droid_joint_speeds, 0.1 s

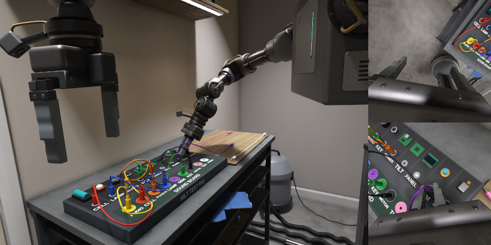R joints 72 48 -104 111 -31 -31 98, 536 -208 66, 46 34 -82, 59 -81 -1, 20. L joints -48 134 40 108 -65 21 144, 491 401 285, 0 0 -100, 0 -100 0, 110. Torso joints 754. Base. Camera 276 676 364, 26 -95 -19, -97 -25 -5

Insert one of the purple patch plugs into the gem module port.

[0.00, 0.00, 0.00, -0.01, 0.00, 0.02, -0.01, 0.78, -0.01, 0.02, 0.00, -0.02, 0.00, 0.01, 0.00, 0.00, -0.001, 0.000, 0.000, 0.00]
